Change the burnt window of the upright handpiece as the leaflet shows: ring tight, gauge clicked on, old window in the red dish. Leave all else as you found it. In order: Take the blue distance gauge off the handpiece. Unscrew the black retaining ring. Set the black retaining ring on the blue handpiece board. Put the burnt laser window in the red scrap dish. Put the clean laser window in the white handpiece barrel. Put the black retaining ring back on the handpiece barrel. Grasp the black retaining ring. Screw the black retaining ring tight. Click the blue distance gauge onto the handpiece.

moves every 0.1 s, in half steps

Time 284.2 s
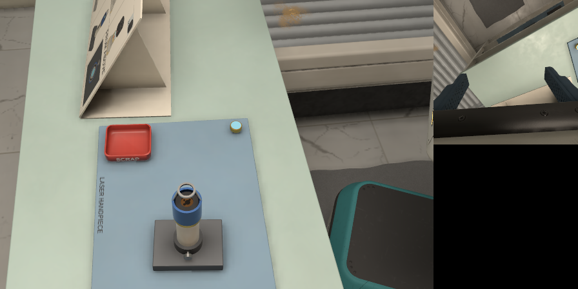C552 R548643493500600500472500404110e629557457

R500500500500500500460
R492502482500502500460
R481506456500508500460
R470508429500510500460
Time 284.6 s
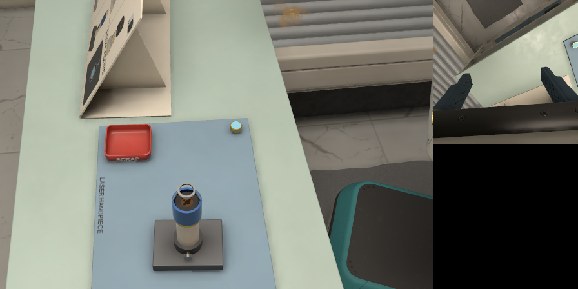C552 R545643487500600500468500405095e628557457

R460510410500510500466
R457512402500510500500
R455512397500510500500
R455512397499512501500
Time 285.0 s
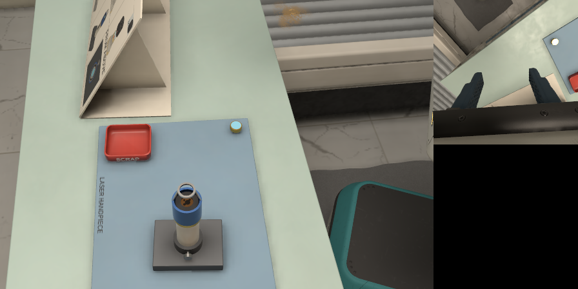C552 R536646465500600501461501408066e624558453

R455512400499512501500
R455514400499510501500
R454514399499510501500
R455514397497510500500
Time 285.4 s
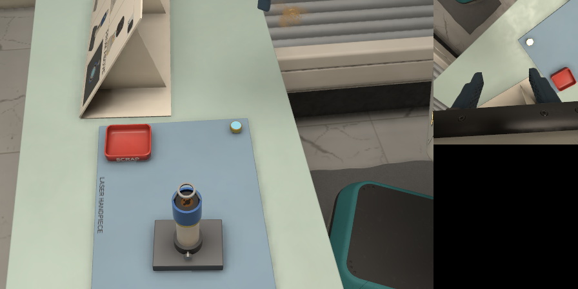C552 R527649444500600501454500411066e616560448

R455512397497510500500
R454512399499512501500
R455514400500512500500
R457514399500510500500
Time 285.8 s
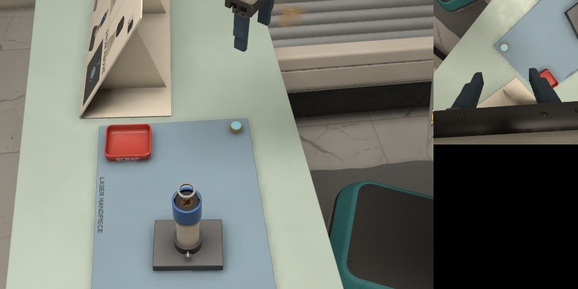C552 R518652422501600501446501416066e605565441

R457514399499510501500
R455514400499510501500
R455514400499510501500
R454516399499510501500
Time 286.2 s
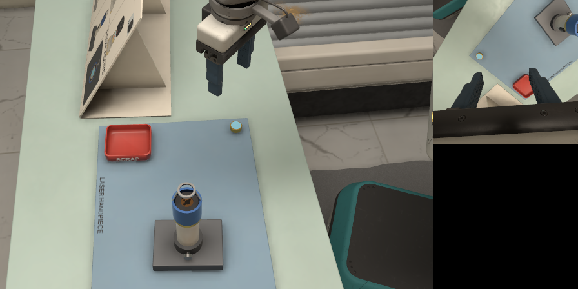C552 R508655400500600501440500420066e594573431

R455516400499510501500
R455516400499512501500
R458518400499512499500
R460518404499510499500
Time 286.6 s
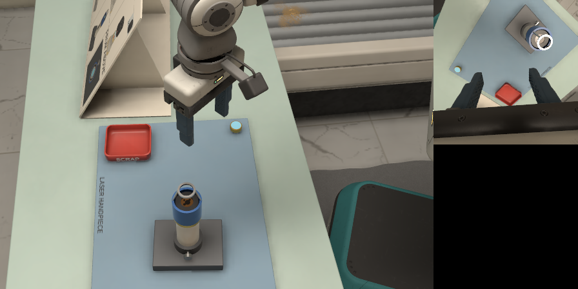C552 R499658378501600500433501425066e582585419

R463518415499510501500
R471516436499510501500
R482512457499510501500
R489508476499508501500
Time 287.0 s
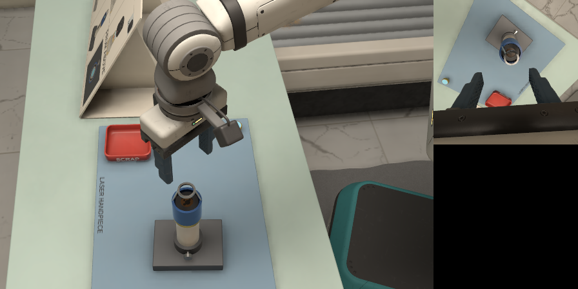C552 R493662365500600500428500431066e575599410

hold
hold
R501504499500500500500
R501522490
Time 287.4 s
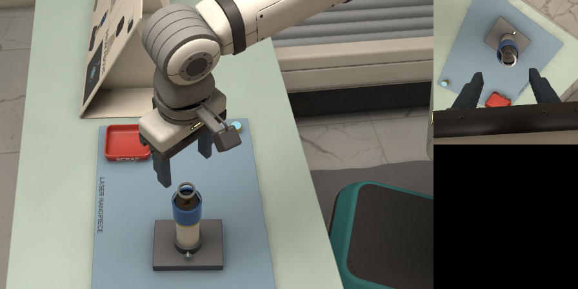C552 R493662364500600500427500431066e574600409

R502544483
R502560486
R501568493
R501570499
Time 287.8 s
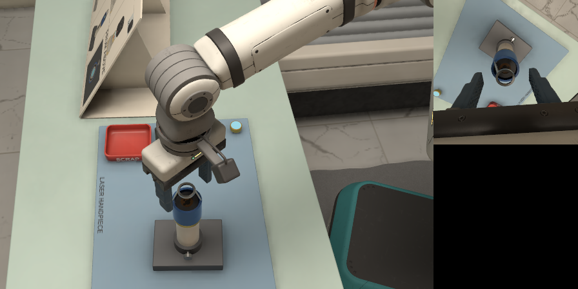C552 R493676362500600500427500431066e573603407

R501566499
R500552500
R501534501
R501516501
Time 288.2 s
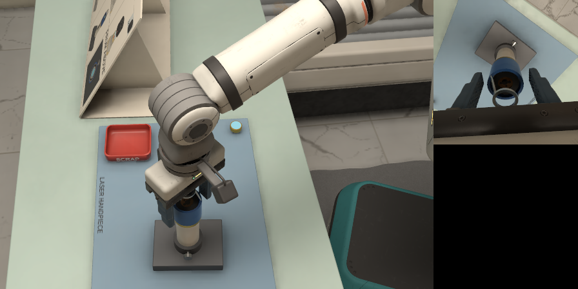C552 R494686362500600500427500431066e572606406

hold
R500500500
R500500500500500500460
R500500500500500500460
R500500500500500500460
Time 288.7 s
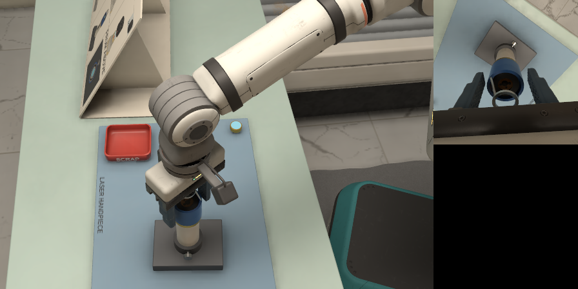C552 R493686362500600500427500431057e572606406

R500498500500500500460
R500498500500500500460
R500498500500500500490
R500498500500500500490
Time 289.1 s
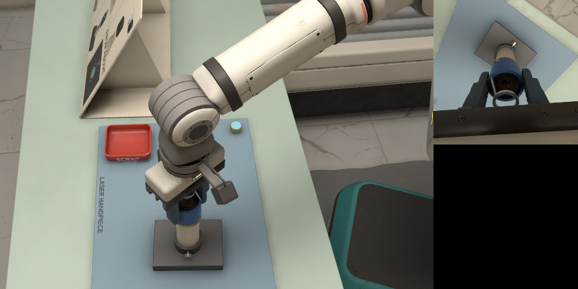C552 R494686362500600500427500431046e572606406

R500502500500500500490
hold
hold
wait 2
R500484500
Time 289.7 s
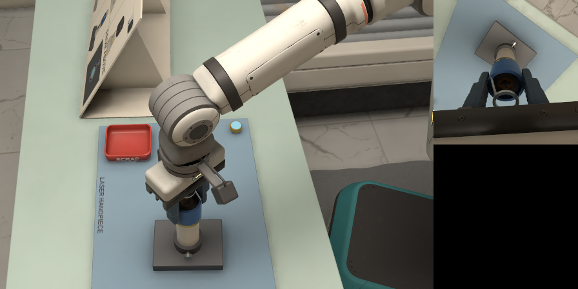C552 R494686362500600500427500431046e572606406

R500466500
R501436501
R506422508
R520446532
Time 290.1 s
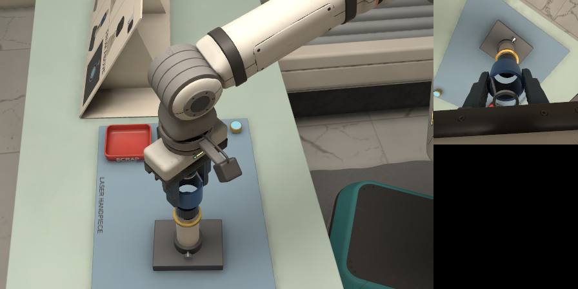C552 R494673363500600500427500431046e574602408

R538488556
R546528566
R544554562
R540570557
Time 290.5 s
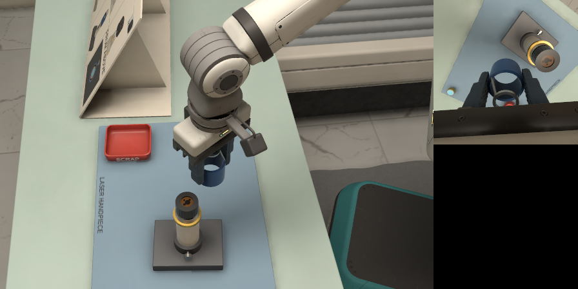C552 R503681377500600500427500431046e580589415

R535576553
R534578549
R532580545
R526576537
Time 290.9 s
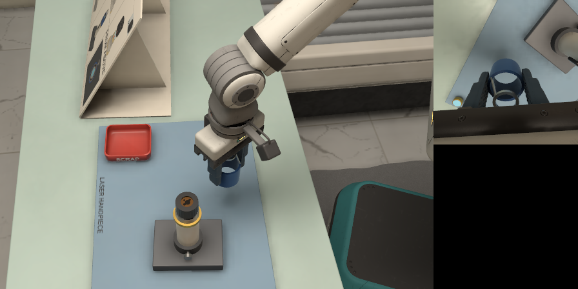C552 R510698387500600500427500431046e581587419

R520566526
R511548515
R505532507
R503516503
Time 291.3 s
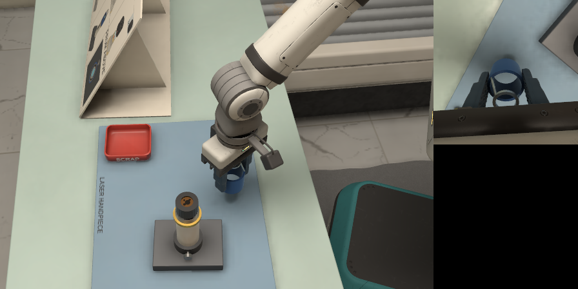C552 R512707390500600500427500431046e578590419

hold
R500498500
hold
hold
hold
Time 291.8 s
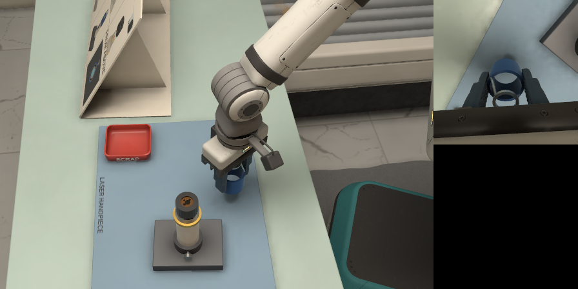C552 R512708390500600500427500431046e578590419

R501514499
R503528497
R501534496
R500528500
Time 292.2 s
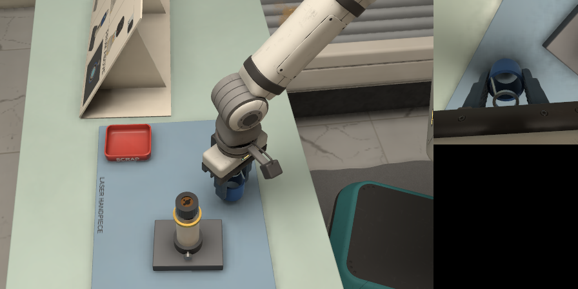C552 R513713390500600500427500431046e576593418

R501520501
R500514500500500500515
hold
hold
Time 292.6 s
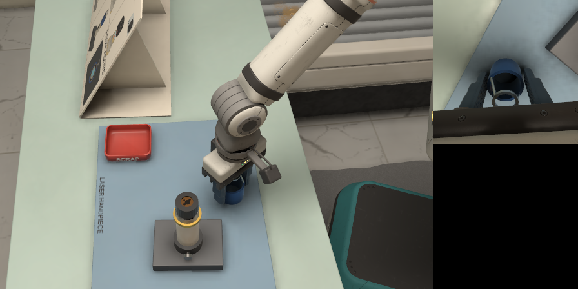C552 R513716390500600500427500431056e575595417

hold
hold
hold
R500472500
R500442500500502500500
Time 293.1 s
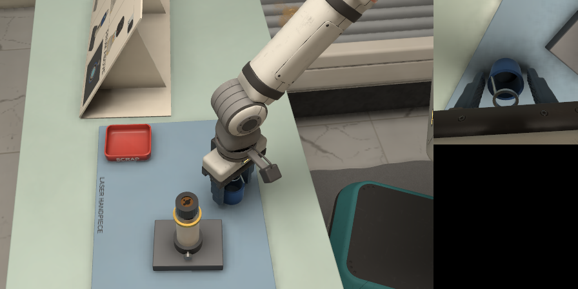C552 R513714390500600500427500431061e575593418

R500414500500514500500
R499400499500526500493
R491396489500532500500
R485400478500532500500
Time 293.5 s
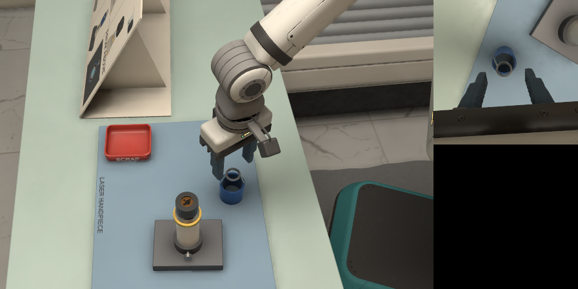C552 R512693389500600500417500444054e583584420

R472412459500532500500
R460426443500532500500
R451448429500532500500
R445468421500532500500
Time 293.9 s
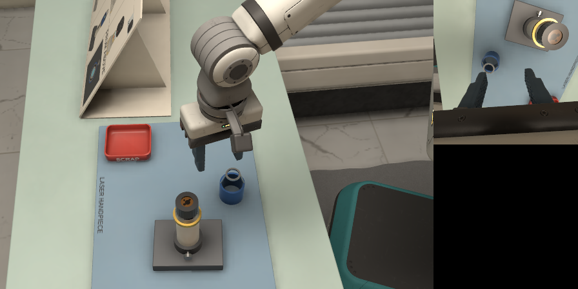C552 R504677377500600500406500466054e582587416

R447488425500532500500
R454502434500532500500
R468512452500532500500
R480516471499530501500
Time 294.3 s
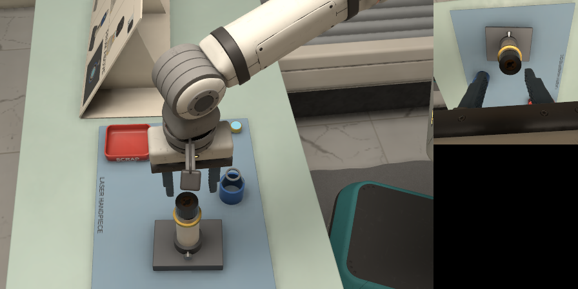C552 R495676363500600501401501489054e574601408

R491510489499518501500
hold
hold
R500518500500500500493
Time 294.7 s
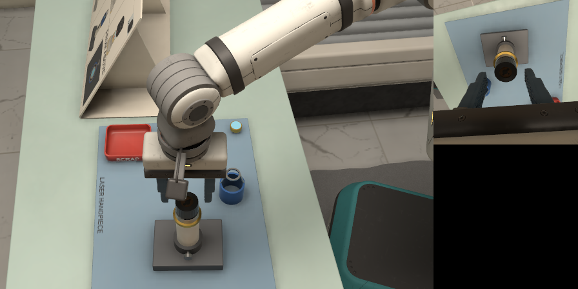C552 R493677362500600500400500497054e573603407

R501536501
R501538501
R500526500
R501514501
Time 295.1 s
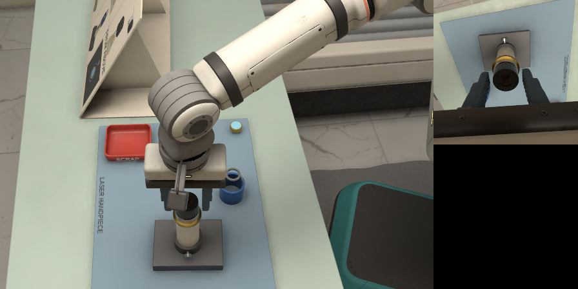C552 R494684362500600500400500497047e572605407

hold
hold
R500498500500500500460
R500498500500500500460
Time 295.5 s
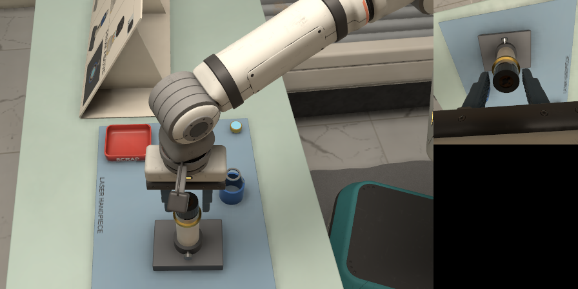C552 R494685362500600500400500497042e572605407

R500500500500500500460
R500500500500500500462
hold
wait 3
R500500500500454500500
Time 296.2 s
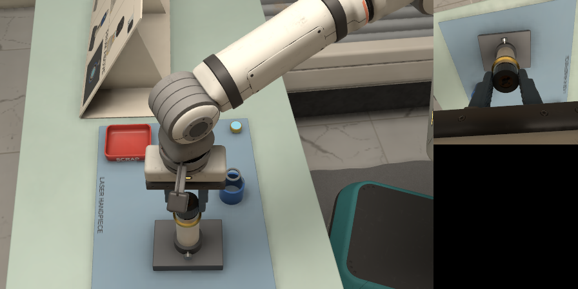C552 R493685362500600500400500497035e572605407

R500500500500410500500
R500500500500392500500
R500500500500390500500
R500500500500390500500
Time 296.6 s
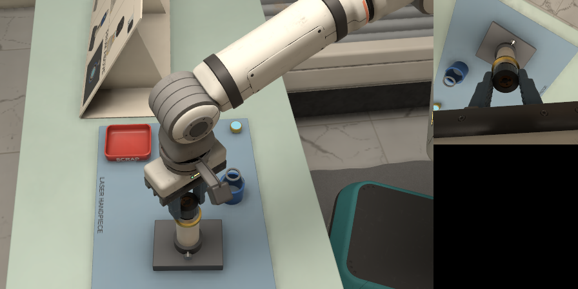C552 R493685362500600500428500431035e572605407

R500500500500392500500
R500500500500392500500
R500500500500390500500
R500500500500390500500
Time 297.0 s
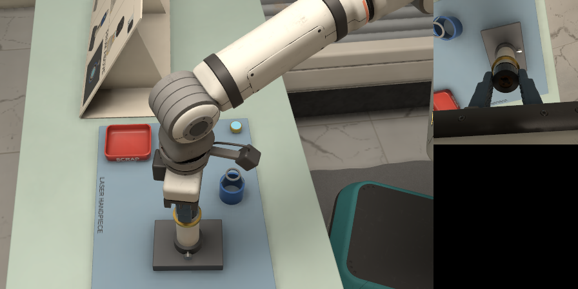C552 R493685362500600500502500400035e572605407

R500500500500390500500
R500500500500390500500
R500500500500390500500
R500500500500390500500
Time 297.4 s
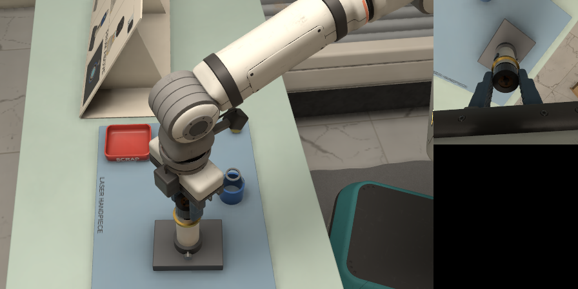C552 R493685362500600500574500433035e572605407

R500500500500390500500
R500500500501390501500
R500500500501392501500
R500500500500392500500
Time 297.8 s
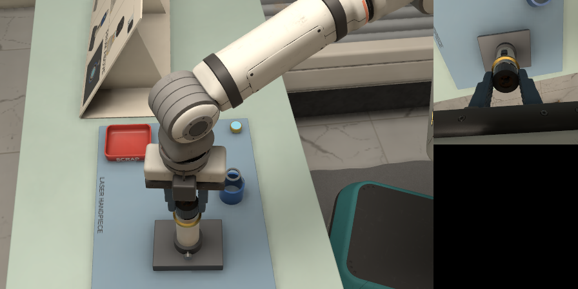C552 R493685362500600500600500509035e572605407

R500500500500390500500
R500500500500390500500
R500500500500390500500
R500500500500390500500
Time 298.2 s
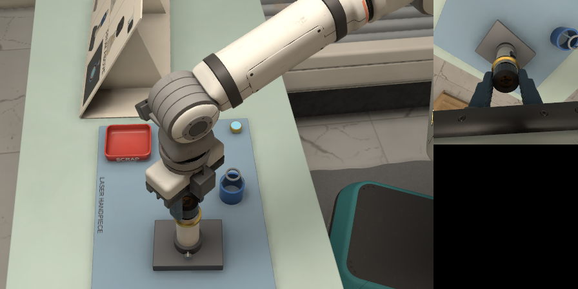C552 R494685362500600500561500579035e572605407

R500500500500398500500
R500500500500436500500
hold
R500500500500496500500
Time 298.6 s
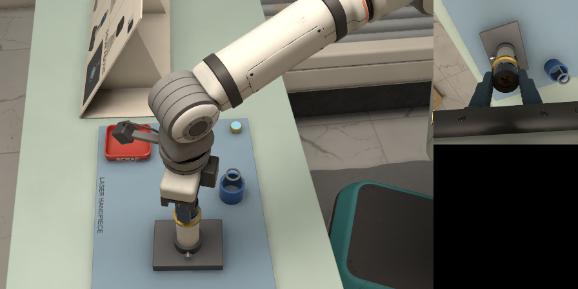C552 R494685362500600500517500599035e572605407

hold
hold
R500500500500500500510
R500500500500500500508
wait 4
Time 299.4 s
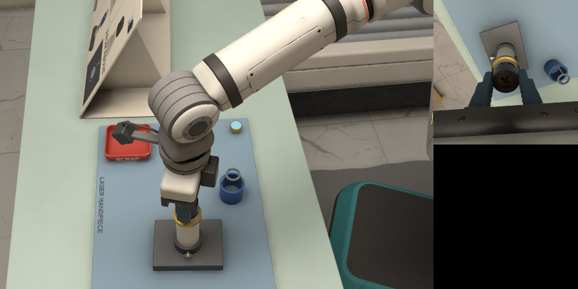C552 R494685362500600500516500599036e572605407

hold
hold
R500500500500508500500
R500500500500550500500
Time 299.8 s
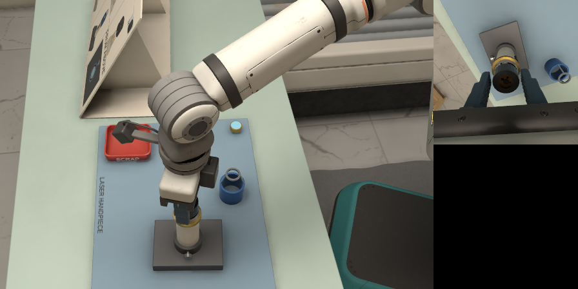C552 R493685362500600500523500597043e572605407

R500498500500594500500
R501498501500616500500
R501500501500620500500
R500500500500620500500
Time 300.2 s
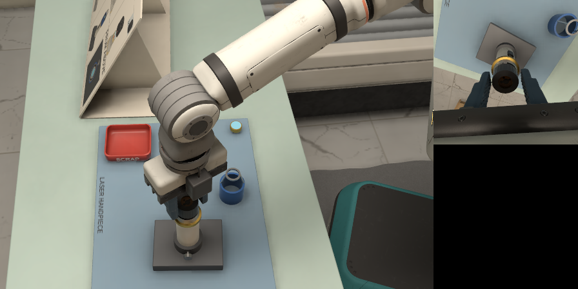C552 R494685362500600500589500546043e572605407

R500500500500618500500
R500500500500618500500
R500498500500620500500
R500498500500620500500
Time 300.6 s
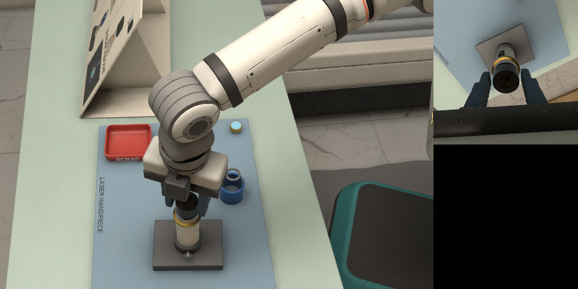C552 R493685362500600500592500460043e572605407

R501500499500620500500
R501500499500620500500
R500500500500618500500
R500498500500618500500
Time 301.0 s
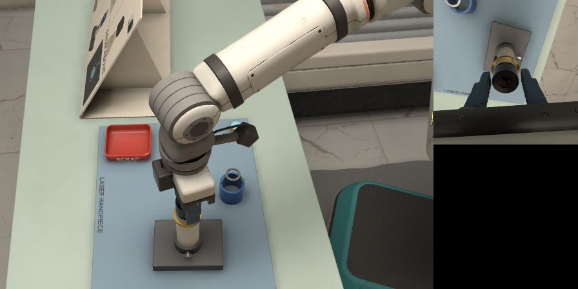C552 R493685362500600500526500404043e572605407

R501498501500620500500
R500500500500620500500
R500500500500620500500
R500500500500618500500
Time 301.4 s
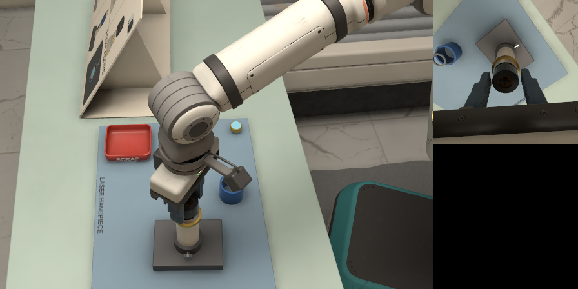C552 R493685362500600500441500419043e572605406

R501500501499618501500
R500500500499620501500
R500498500500620500500
R500500500500620500500
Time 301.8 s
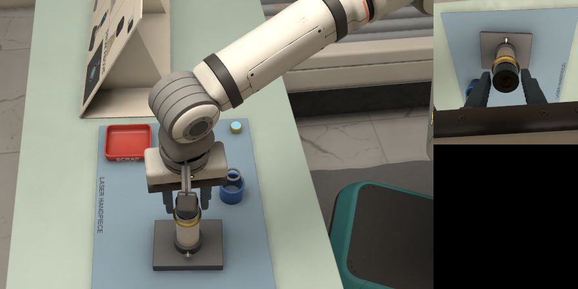C552 R493684362500600500400500496043e572605407

R500500500500610500460
R500500500500570500460
R500500500500526500460
R500500500500504500460
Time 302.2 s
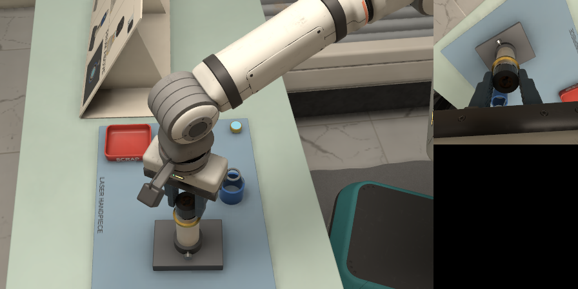C552 R493685362500600500407500538035e572605406

hold
hold
R500498500500490500500
R500498500500450500500
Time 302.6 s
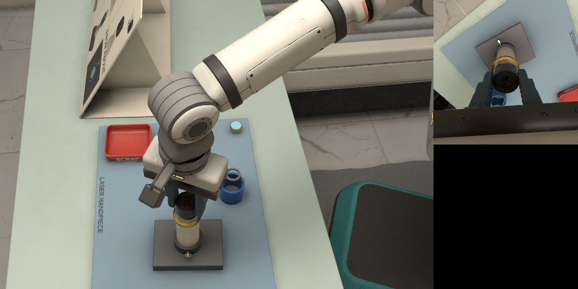C552 R493685362500600500405500530034e572606406

R500498500500406500500
R500498500500384500500
R500498500500380500500
R500498500500380500500
